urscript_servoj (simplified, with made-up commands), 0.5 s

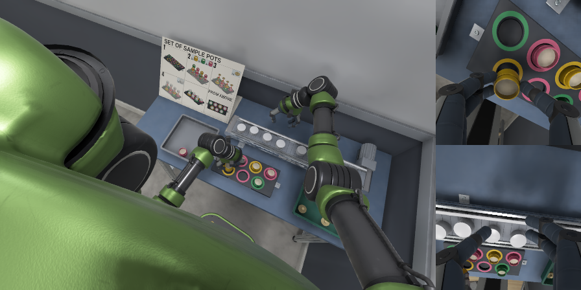R joints -20 41 46 40 -88 88, 636 58 151, 0 0 -100, 35 -94 0, 50, tips 0 -34 145, 12 33 147, -12 33 147. L joints -1 -21 112 34 -69 120, 368 159 68, 0 0 -100, 57 -82 0, 32, tips 0 24 145, 12 -24 146, -12 -25 146. Torso joints 824. Base. Camera 85 34 928, 36 23 -91, 55 -84 0
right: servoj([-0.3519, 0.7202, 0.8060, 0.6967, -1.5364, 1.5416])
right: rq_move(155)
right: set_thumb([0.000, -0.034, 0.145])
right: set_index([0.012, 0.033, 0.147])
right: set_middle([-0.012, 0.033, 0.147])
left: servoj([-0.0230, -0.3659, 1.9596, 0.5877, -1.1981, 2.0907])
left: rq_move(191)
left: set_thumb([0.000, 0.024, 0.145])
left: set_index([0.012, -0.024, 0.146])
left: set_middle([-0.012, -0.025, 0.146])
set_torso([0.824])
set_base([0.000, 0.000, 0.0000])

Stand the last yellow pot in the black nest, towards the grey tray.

right: servoj([-0.3520, 0.7196, 0.8069, 0.6967, -1.5367, 1.5418])
right: rq_move(154)
right: set_thumb([0.000, -0.035, 0.146])
left: servoj([-0.0221, -0.3540, 1.8562, 0.6110, -1.1232, 2.0332])
left: rq_move(221)
left: set_thumb([0.000, 0.012, 0.141])
left: set_index([0.012, -0.014, 0.143])
left: set_middle([-0.012, -0.014, 0.143])
set_base([0.000, 0.000, 0.0003])
